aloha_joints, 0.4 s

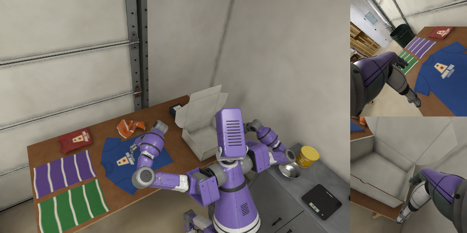R joints -8 64 54 138 69 -81 26, 366 -370 186, 0 0 -100, 100 0 0, 96, tips 15 -12 123, 21 106 124, 4 106 125, -13 107 122. L joints 169 67 -119 116 80 -115 110, 430 380 332, 0 0 -100, -27 -96 0, 96, tips 15 12 123, 21 -106 124, 4 -106 125, -13 -107 122. Torso joints 404. Base. Camera -310 629 1390, 60 -38 -70, -46 -88 8
[2.951, 1.170, -2.070, 2.028, 1.393, -2.012, 1.919, 1.00, 0.015, 0.012, 0.123, 0.021, -0.106, 0.124, 0.004, -0.106, 0.125, -0.013, -0.107, 0.122, -0.145, 1.121, 0.939, 2.403, 1.208, -1.416, 0.449, 1.00, 0.015, -0.012, 0.123, 0.021, 0.106, 0.124, 0.004, 0.106, 0.125, -0.013, 0.107, 0.122, 0.404, 0.000, 0.000, 0.000]

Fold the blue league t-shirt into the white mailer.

[2.950, 1.172, -2.071, 2.026, 1.391, -2.009, 1.915, 1.00, 0.015, 0.012, 0.123, 0.021, -0.106, 0.124, 0.004, -0.106, 0.125, -0.013, -0.107, 0.122, -0.145, 1.125, 0.937, 2.405, 1.207, -1.416, 0.454, 1.00, 0.015, -0.012, 0.123, 0.021, 0.106, 0.124, 0.004, 0.106, 0.125, -0.013, 0.107, 0.122, 0.404, 0.015, 0.047, 0.007]
